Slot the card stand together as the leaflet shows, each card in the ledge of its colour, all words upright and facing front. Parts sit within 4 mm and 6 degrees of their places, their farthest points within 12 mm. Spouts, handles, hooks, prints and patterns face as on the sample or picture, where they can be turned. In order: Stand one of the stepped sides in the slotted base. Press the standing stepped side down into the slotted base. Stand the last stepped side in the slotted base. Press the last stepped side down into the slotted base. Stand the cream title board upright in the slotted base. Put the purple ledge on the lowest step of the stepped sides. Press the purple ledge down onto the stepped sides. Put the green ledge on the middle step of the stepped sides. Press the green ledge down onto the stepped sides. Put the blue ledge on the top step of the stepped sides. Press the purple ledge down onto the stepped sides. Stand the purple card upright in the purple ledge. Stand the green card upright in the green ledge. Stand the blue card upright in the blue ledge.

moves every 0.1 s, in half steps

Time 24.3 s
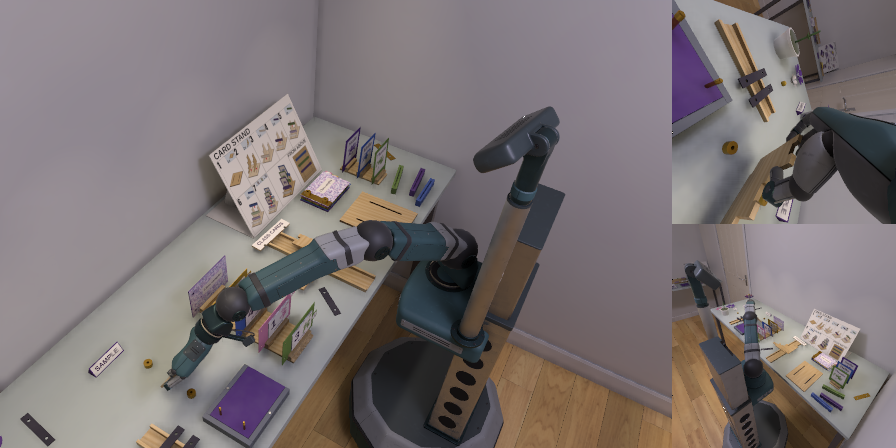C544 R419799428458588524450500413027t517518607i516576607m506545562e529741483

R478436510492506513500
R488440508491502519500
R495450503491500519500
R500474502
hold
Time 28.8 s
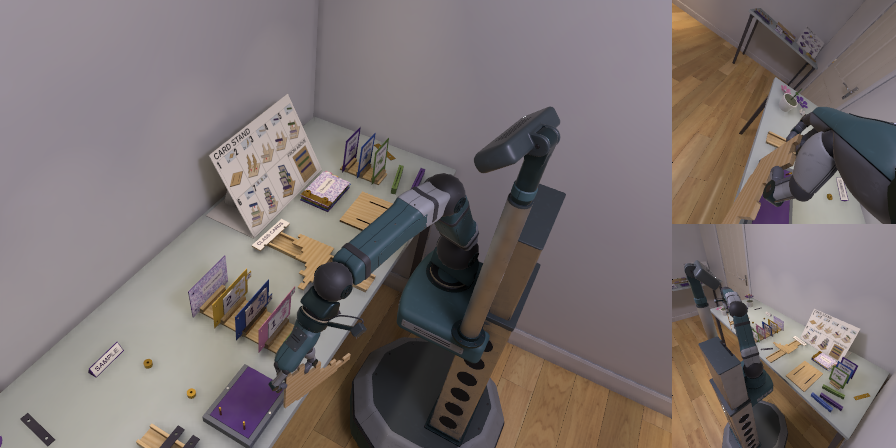C544 R487763402503600498426501433027t516519607i516576607m506546562e567707488

B468500500
B456500501
B446500501
B439500501
B434500500
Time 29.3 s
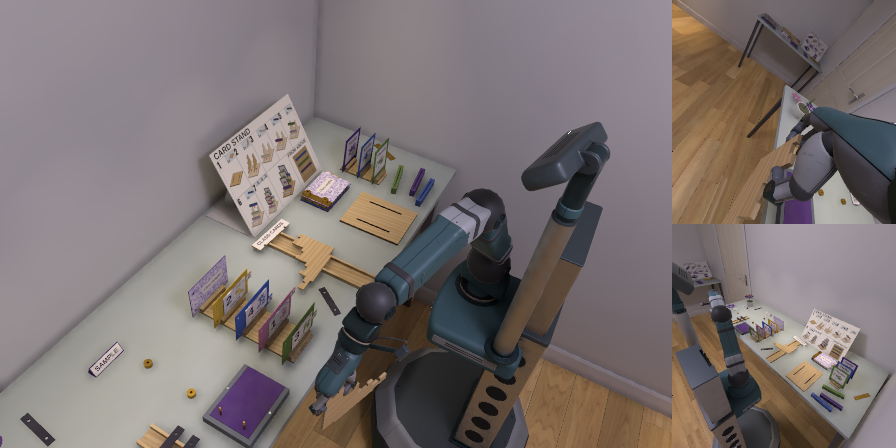C544 R510762389503600498426501433027t516519607i516576607m506546562e587707476

B432500500
B434500500
B439500501
R500500502 B446500501
B455500501
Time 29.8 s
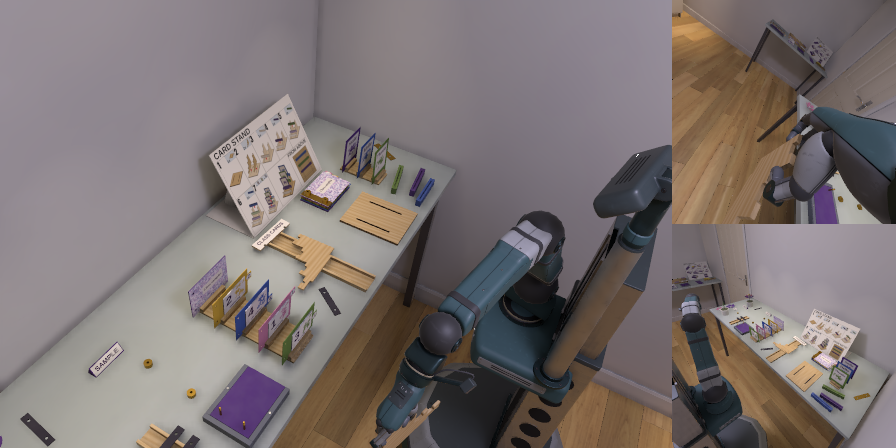C544 R535762374503600498426501433027t516519607i516576607m506546562e614707460

B467500500
B481500500
B493500499
B499500494
B501500485
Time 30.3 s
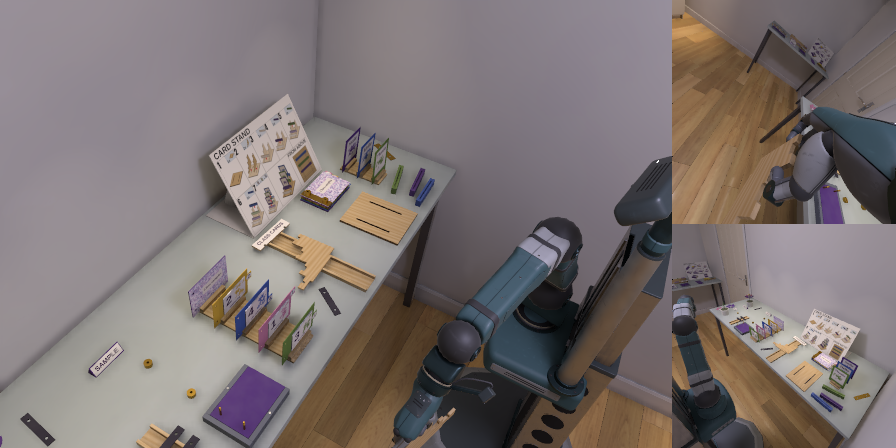C544 R542763370503600498425501434027t516519607i516576607m506546562e623707455

B500500475
R500500502 B500500466
B500500458
B500500450
R500498502 B500500443
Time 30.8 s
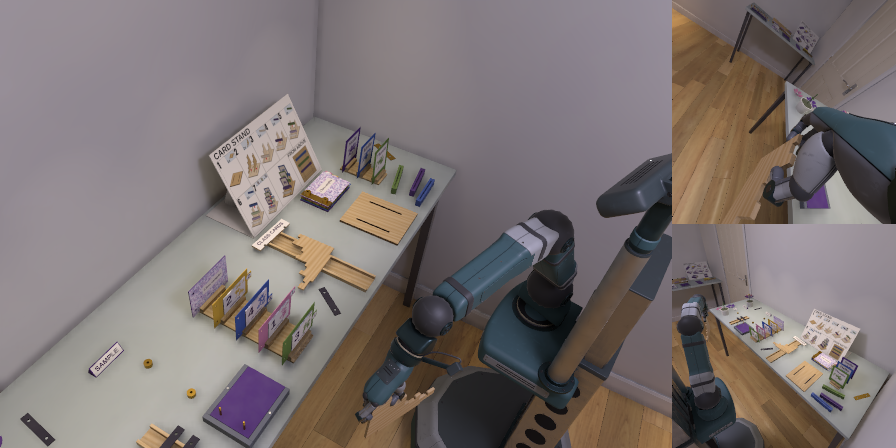C544 R528763389503600497417501445027t516519607i516576607m506546562e620707461

R500498502 B500500436
B500500430
B500500424
B500500420
R500500502 B500500417
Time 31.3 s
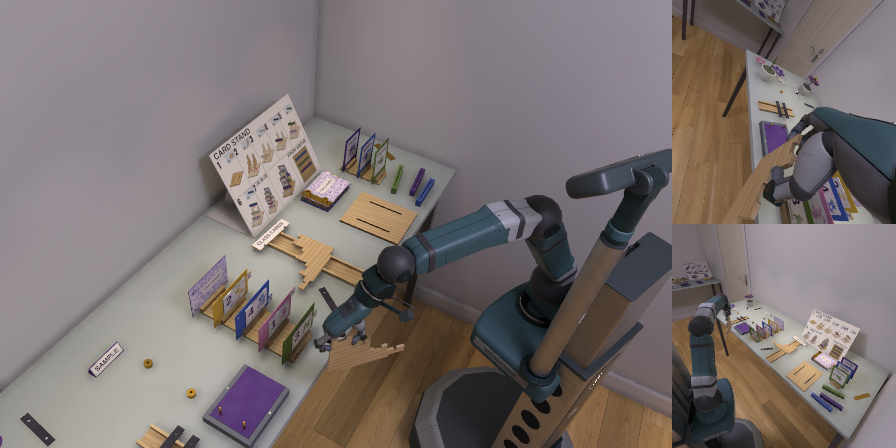C544 R509763427502600497405501468027t516519607i516576607m506546562e617707473

B500500415
B500500413
B500500412
B500500412
B500500414
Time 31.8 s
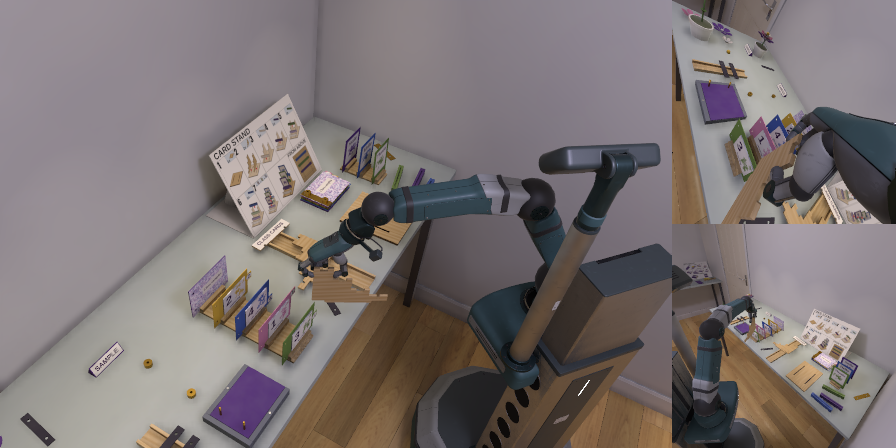C544 R502763477501600496400501499027t516519607i516576607m506546562e618707487

B500500416
B500500420
B500500424
B500500430
B500500435
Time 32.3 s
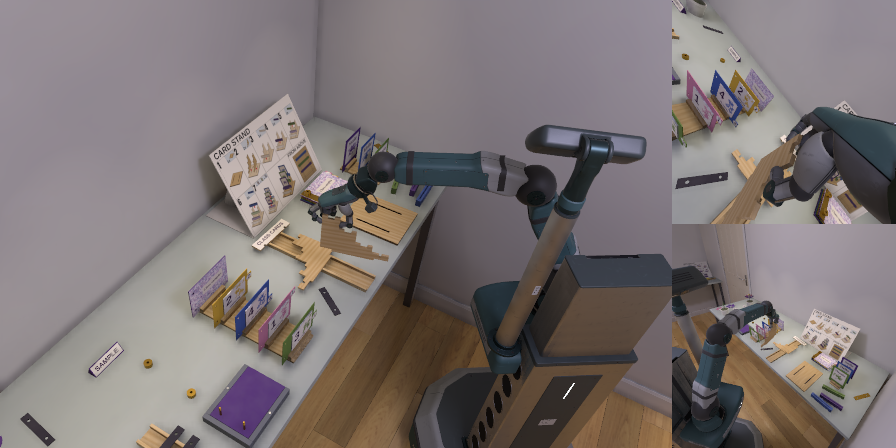C544 R508763521500600496403501526027t516519607i516576607m506546562e623707500

B500500442
R500498500 B500500449
R500498498 B500500458
B500500465
B500500474
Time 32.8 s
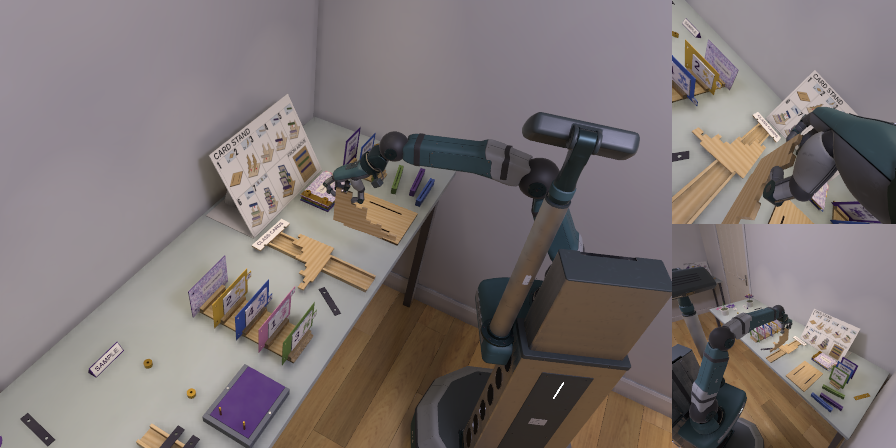C544 R516762544499600496408501540027t516519607i516576607m506546562e628707507

R500500500 B500500483
R498500498
B506500499
B517500501
B532500500
